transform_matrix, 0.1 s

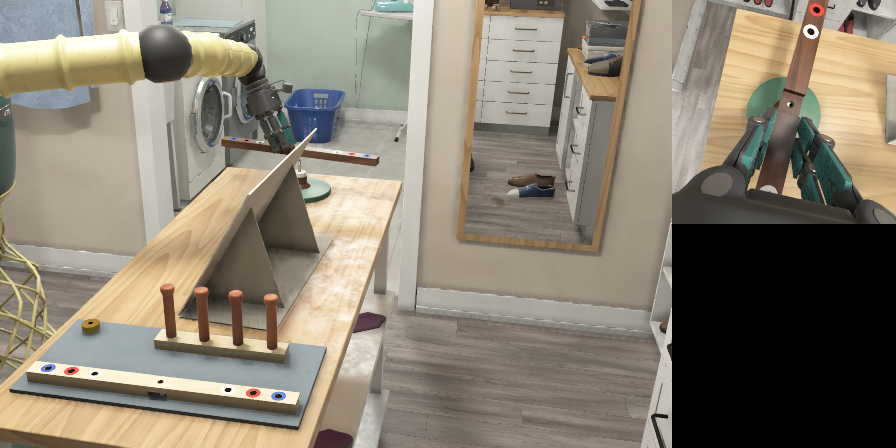R 778 306 135, 41 -15 -90, -35 -94 0, 30. Camera 891 -1576 715, 2 92 -40, 100 -1 1
matrix: 0.845 -0.347 0.406 0.778 -0.315 -0.938 -0.147 0.306 0.432 -0.003 -0.902 0.135; gripper: 0.030

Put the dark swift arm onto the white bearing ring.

matrix: 0.843 -0.351 0.407 0.778 -0.318 -0.936 -0.148 0.305 0.434 -0.004 -0.901 0.132; gripper: 0.000
